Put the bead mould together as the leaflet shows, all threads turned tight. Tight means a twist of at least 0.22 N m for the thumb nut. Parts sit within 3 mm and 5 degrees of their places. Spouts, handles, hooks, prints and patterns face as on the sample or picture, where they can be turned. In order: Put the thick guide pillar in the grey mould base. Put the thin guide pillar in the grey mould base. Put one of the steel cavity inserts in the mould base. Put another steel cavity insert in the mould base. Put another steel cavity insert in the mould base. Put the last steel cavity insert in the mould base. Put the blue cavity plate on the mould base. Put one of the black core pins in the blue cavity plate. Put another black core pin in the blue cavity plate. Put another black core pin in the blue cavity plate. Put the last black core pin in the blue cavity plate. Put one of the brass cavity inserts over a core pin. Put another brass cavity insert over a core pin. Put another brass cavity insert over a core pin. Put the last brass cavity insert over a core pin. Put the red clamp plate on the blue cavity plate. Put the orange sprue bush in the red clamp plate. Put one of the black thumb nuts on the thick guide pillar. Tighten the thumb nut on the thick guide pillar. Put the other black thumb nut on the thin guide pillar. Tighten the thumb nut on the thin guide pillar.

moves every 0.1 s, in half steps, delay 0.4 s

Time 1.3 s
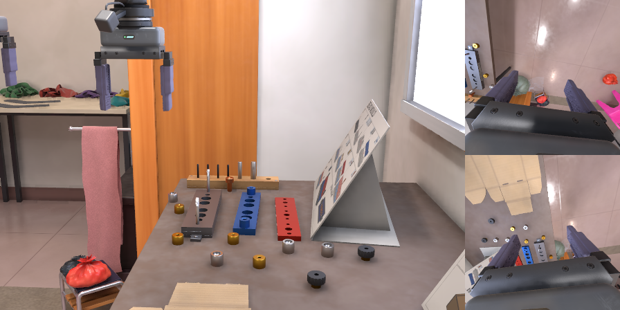C515 R459534460500600500400500506094e495420413 L376529505500600500400500506094e315504445

hold
B503500500
B510498502
B520496504
B530495505
B538494506
B546493508
B553492509
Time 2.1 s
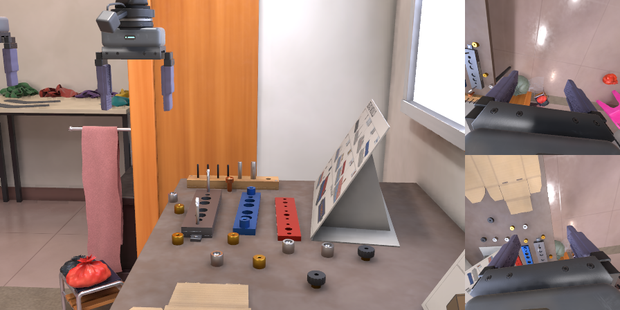C515 R459535463500600500400500506094e495420415 L376530507500600500400500506094e316504446

B558490510
B562490510
B565490511
B566490511
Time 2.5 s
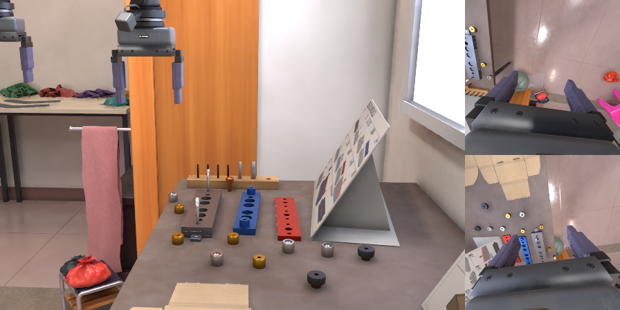C515 R462534483500600500400500504094e498420434 L377529526500600500400500504094e318504462

B565489511
B563489511
B559490510
B554492509
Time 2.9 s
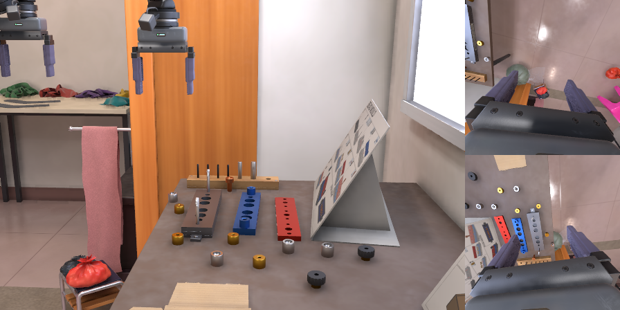C515 R465534515500600500400500500094e502420465 L379529555500600500400500500094e322504488

B549493508
B542493507
B533494506
B524496504
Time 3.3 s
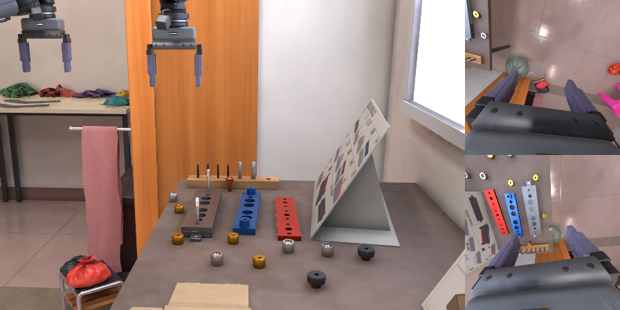C515 R467534549500600500400500497094e507420506 L380529586500600500400500497094e325504521

B514498502
hold
hold
hold
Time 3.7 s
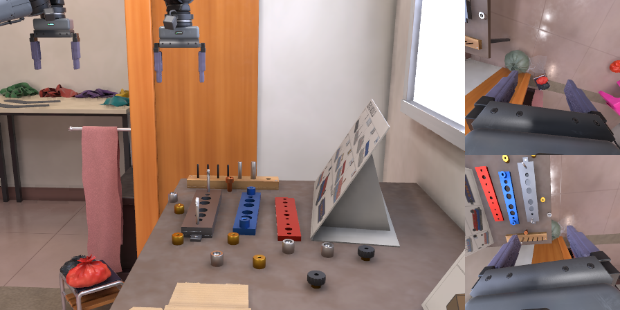C515 R467534567500600500400500495094e508420524 L379529602500600500400500495094e326504535

hold
hold
hold
hold
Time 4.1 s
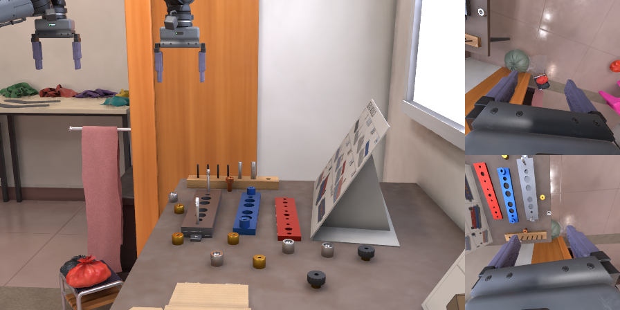C515 R467534568500600500400500495094e508420525 L379529602500600500400500495094e326504537

R502500501
R509500504500498500500
R517502506501494498500
R524502511501492498500
R532504513501490498500
R539504513504488498500
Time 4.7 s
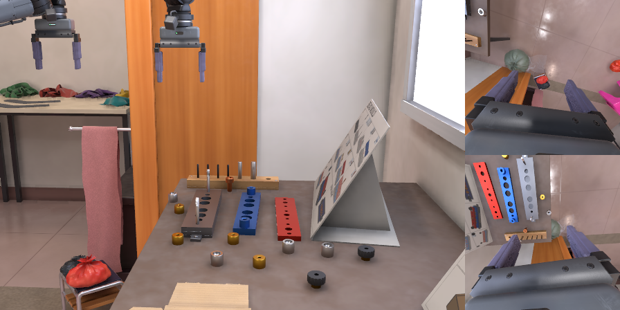C515 R468534568500600500400500494094e508421524 L379529603500600500400500495094e326504537

R545506515504486498500
R550508515501482498500
R552510515501478498500e506516480
R555512514501476498500e507522478
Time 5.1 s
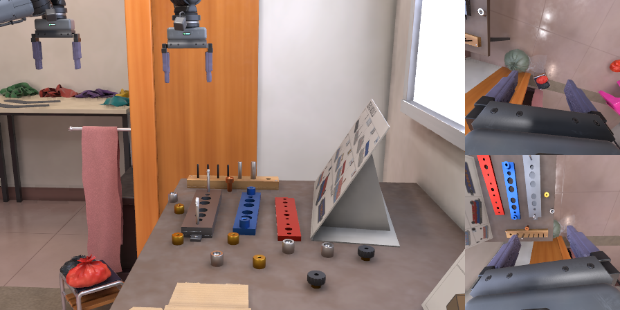C515 R473535570501600501401501489094e509421523 L379529603500600500400500495094e326504537

R556516510501474498500e506528476
R557520511501472498500e506532480
R554524509500468500500e504536483 Le500498500
R551528507500466500500e504536486
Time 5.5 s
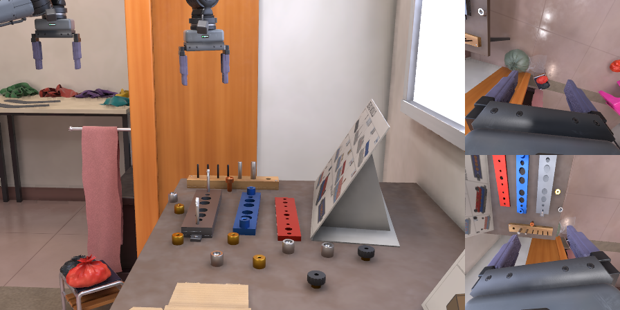C515 R484537573502600503403502475094e510425518 L379529603500600500400500495094e326504537

R545532508499462502500
R539536506499458502500e498544496 Le500502500
R532538509501456503500e497540505
R527538513501454503500e495540508
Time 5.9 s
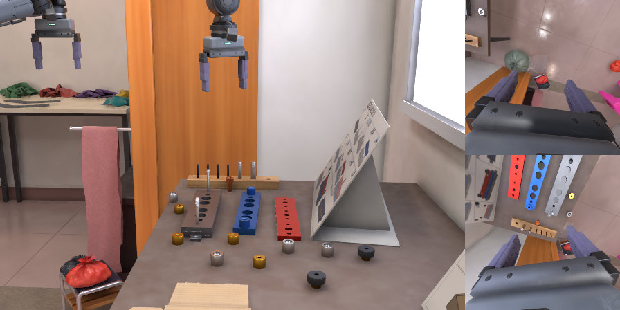C515 R496541575501600503411503455094e512432513 L379529603500600500400500495094e326504537

R522538514501450503500e492542519
R515538517499448504500e490540522
R512536522501446503500e488536526
R508534524502444501500e487534532
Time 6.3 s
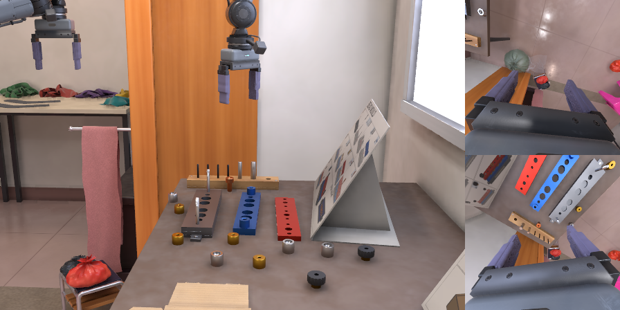C515 R506550578498600503432501426094e511444513 L379529603500600500400500495094e326504537

R506528528502444501500e484530535
R504522534502446501500e483528541
R503518535502446501500e482522543
R502512537503446499500e483514541
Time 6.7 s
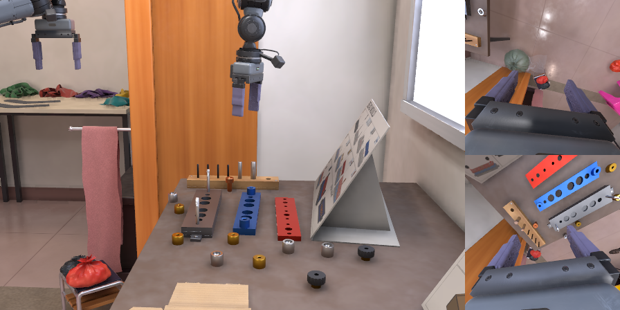C515 R509557581494600501462499407094e509450517 L379529603500600500400500495094e326504537

R505504539504448498500e484506540
R507500540502452497500e481504540
R508496539502454497500e482500538
R509492537502458497500e483498537
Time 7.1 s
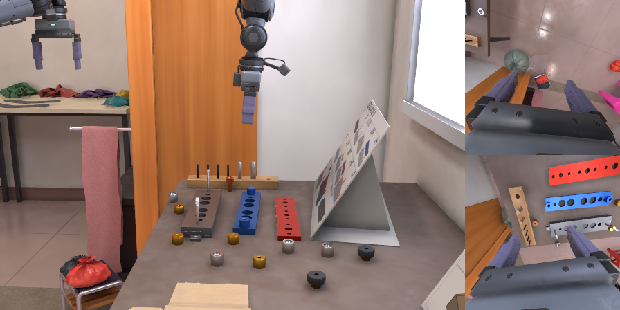C515 R510563589493600499509500400094e504457528 L379529603500600500400500495094e326504537

R510488535502462497500e484496532
R510486533502466494500e486494529
R509486530502470494500e488494526
R508488524502476497500e491494521
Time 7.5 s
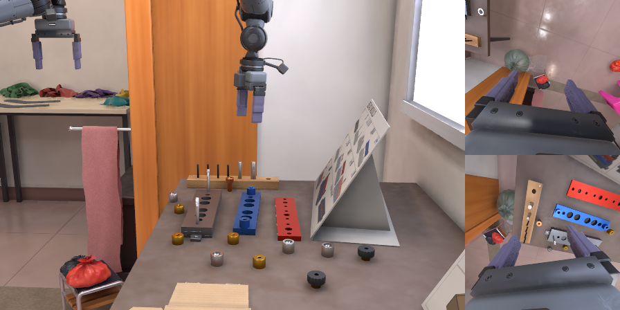C515 R511563597495600499541501409094e501457535 L379529603500600500400500495094e326504537

R507488519501482498500
R506490513499486497500
R503494509501492498500
hold
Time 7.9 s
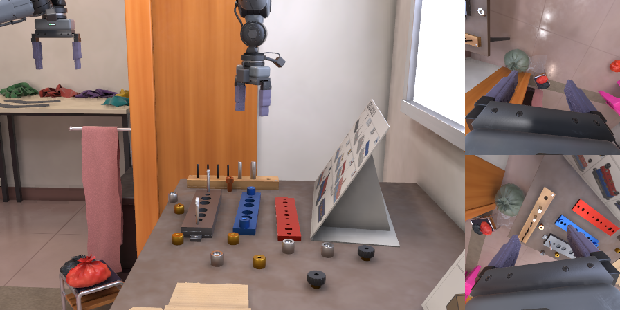C515 R514560604498600499564501423094e498456542 L379529603500600500400500495094e326504537

R502500501500500500500
hold
hold
hold
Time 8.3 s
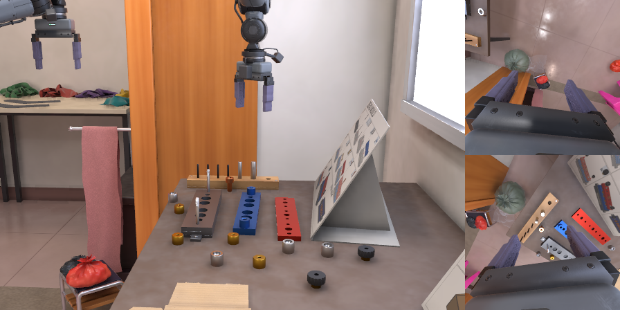C515 R515558608500600500572500431094e497456545 L379529603500600500400500495094e326504537

hold
R501502498 L500502500
R501510498e501508498 L500510500e500508500
R500522500e500522500 L500522500e500524500
R498536499e500536500 L498536499e500538500
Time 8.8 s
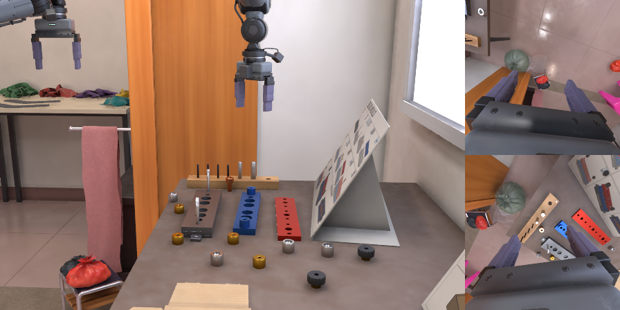C515 R515558608500600500572500431094e497456545 L379529603500600500400500495094e326504537

R498548499e499544502 L500548500e499542497
R500550500e496546502 L500550500e499542497
R499546502e496544502 L501546498e499542497
R500540500e500540500 L500540500e500540500
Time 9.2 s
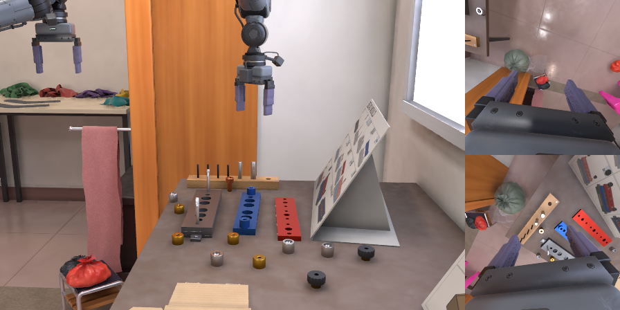C515 R515562608500600500572500431094e497458545 L379533603500600500400500495094e326506536

R500538500e501538498 L500538500e500538500
R500538500e500538500 L500538500e500538500
R500536500e500536500 L500536500e500538500
R500536500e500536500 L500536500e499538502
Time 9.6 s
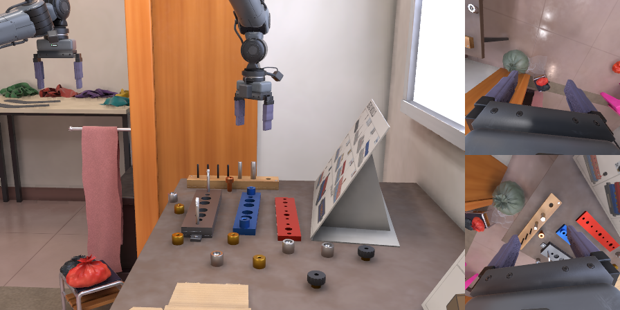C515 R515573608500600500572500431094e496468545 L379544603500600500400500495094e326515536

R500536500e501538498 L500534500e499538502
R500528500e504534498 L500528500e501538503
R500516500e505522496 L500516500e501526503
hold
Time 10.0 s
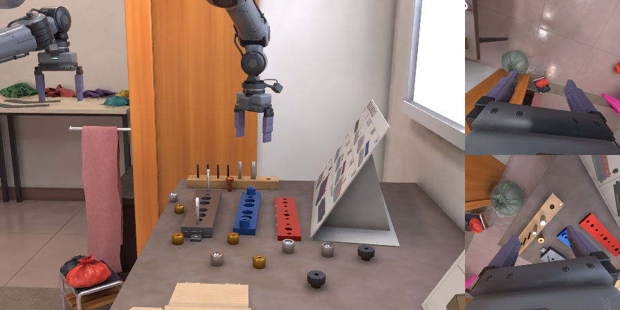C515 R515581608500600500572500431094e496477545 L379552603500600500400500495094e326524536

R502500501
hold
hold
R500502500500500500460
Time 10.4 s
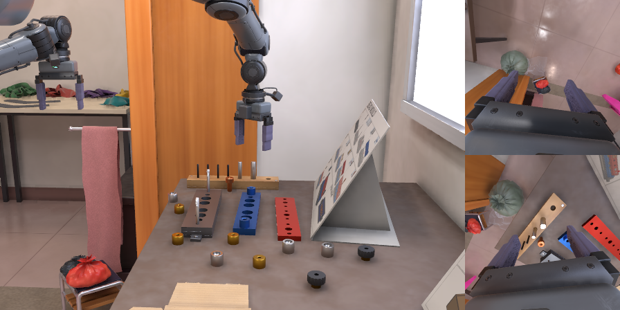C515 R515586608500600500572500431094e497483545 L379557603500600500400500495094e326532536

R500508500500500500460
R501516498500498500460
R501530498
R501538498
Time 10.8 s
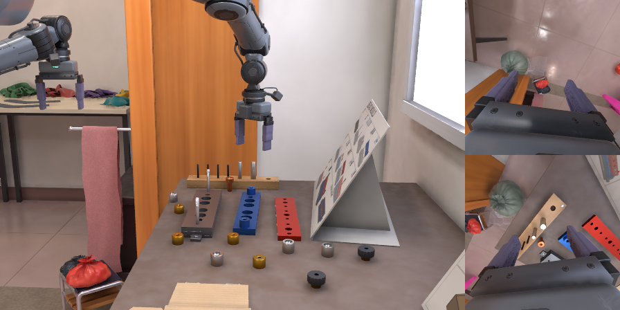C515 R515586608500600500572500431094e497483545 L379557603500600500400500495094e326532537

R500532500501500498460
R501520498499500497460
R502510501
hold
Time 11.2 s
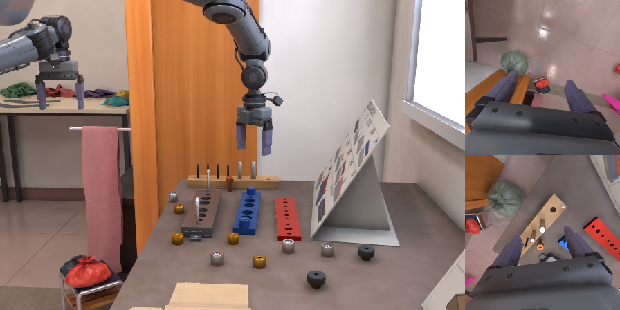C515 R515591607499600500573500431077e495485546 L379557603500600500400500495094e326532536

hold
hold
hold
hold
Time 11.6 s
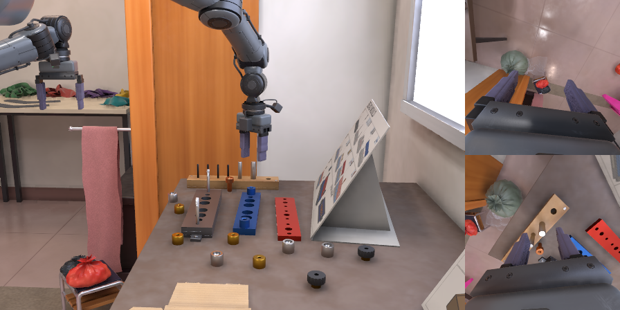C515 R515595607501600500573499431053e493488548 L379557603500600500400500495094e326532536

R500506500
R500514500
R498524499
R498530499
R500528500
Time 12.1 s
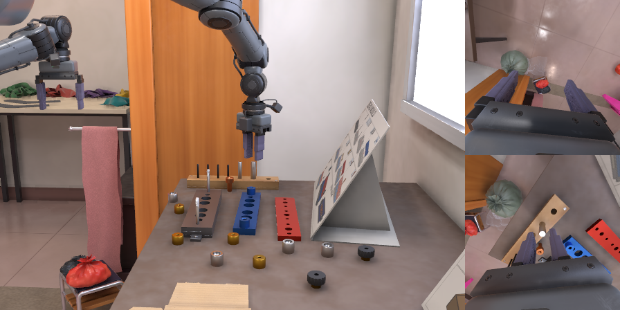C515 R515595607501600500573499431030e493489548 L379557603500600500400500495094e326532536

R500518500502500501500
R502508501
hold
R499500502
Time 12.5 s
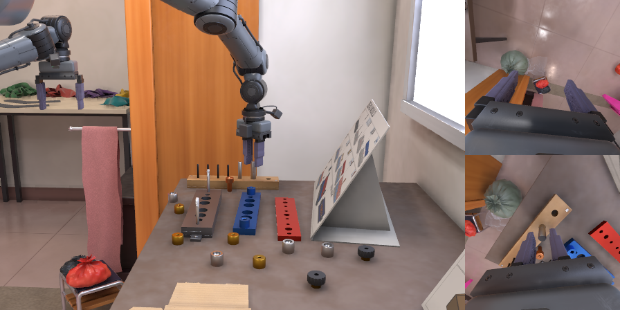C515 R515600607500600500573499431030e490491550 L379557603500600500400500495094e326532536

R498500499500500500470
R500500500
hold
hold
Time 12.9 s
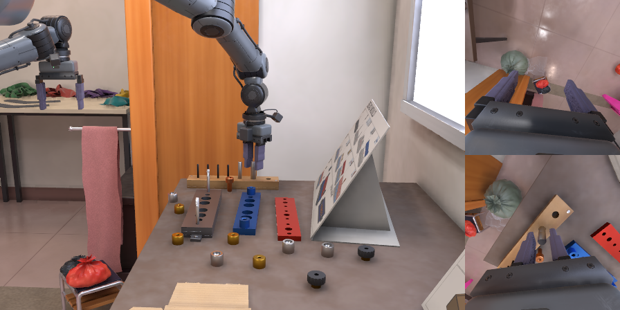C515 R515602607500600500573500431030e488493551 L379557603500600500400500495094e326532536

hold
hold
R500498500
R500486500
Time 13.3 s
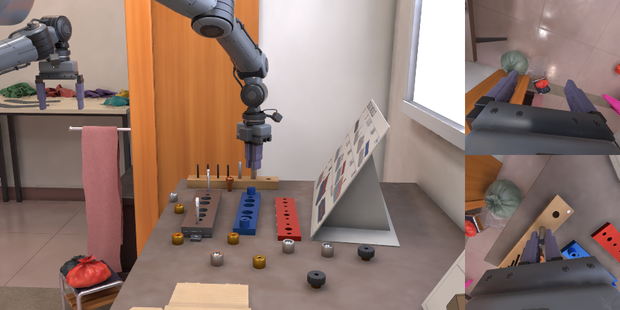C515 R515602608500600500573500431015e488493551 L379557603500600500400500495094e326532536

R500472500
R501458498500498500500
R498450492
R488460471500494500500
R478474445500486500500
R469482423499482502500
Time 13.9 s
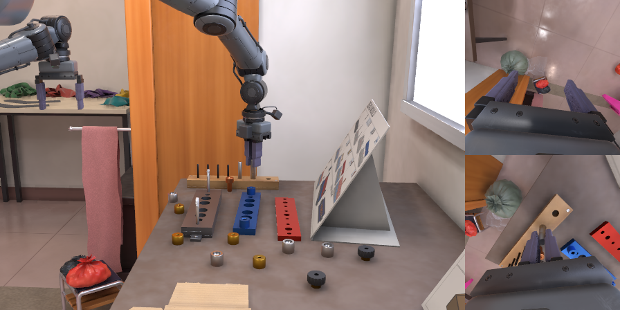C515 R515599607500600500572500431015e491491549 L379557603500600500400500495094e326532536

R464484412499480502500
R460484407499476502500
R458486406499476502500
R458486406500478500500
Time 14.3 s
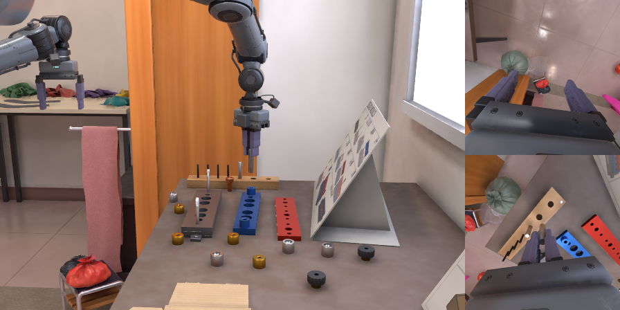C515 R513590601501600500576500436015e500484538 L379557603500600500400500495094e326532536

R460484407500478500500
R460484407499476502500
R460486407499476502500
R460486407499478502500
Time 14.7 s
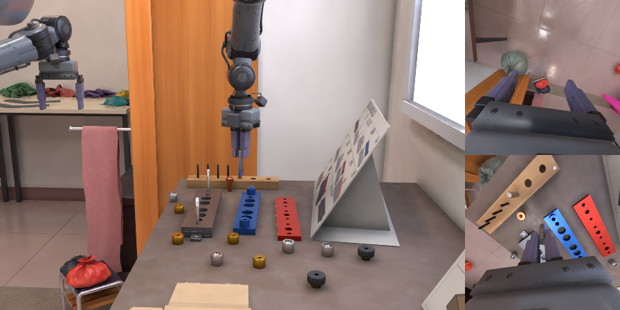C515 R503587578501600500587499451015e510471518 L379557603500600500400500495094e326532536

R462484408499478502500
R462484408500476500500e500456452
R462484408500476500500e497462453
R464488412499480502500e496462462
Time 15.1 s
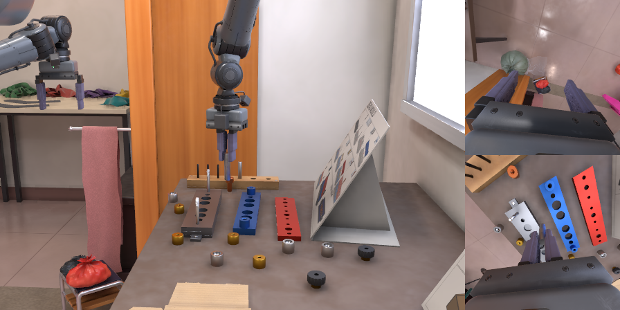C515 R495584560501600500594499465015e512463509 L379557603500600500400500495094e326532536

R467494422499482502500
R476512441500486500500
R485534461500490500500
R492558483
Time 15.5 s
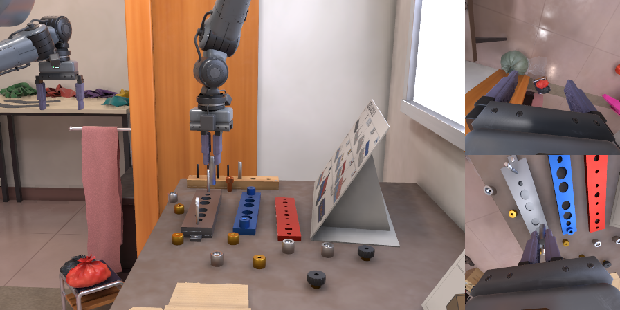C515 R485580537501600500599499485015e512451496 L379557603500600500400500495094e326532537

R498570496
R500556500
R500536500
R501516498
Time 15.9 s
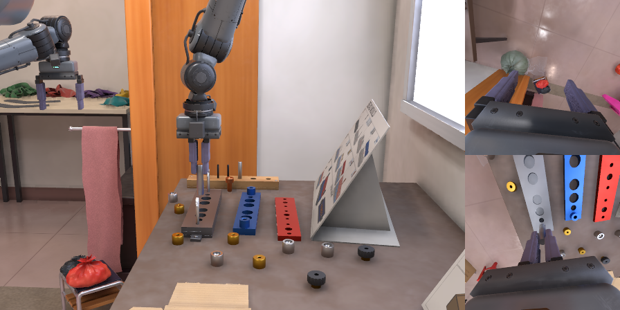C515 R481583526500600500600500494015e512451496 L379557603500600500400500495094e326531536

hold
hold
hold
hold
